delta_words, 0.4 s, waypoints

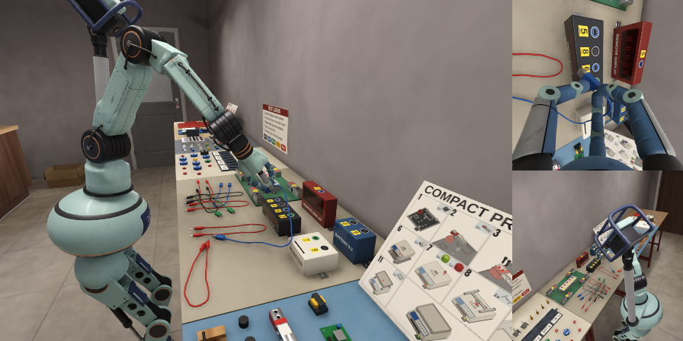R 39 333 808, 50 82 28, 86 -43 -27, 8, tips 0 -22 146, 7 3 145, -6 3 145. Base. Camera 499, 0 33 94, 100 1 0

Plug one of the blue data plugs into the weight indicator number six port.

R right 17 away 13 tipnear 12 ccw 9 tipright 6 close 8t500500500i494499497m506499497
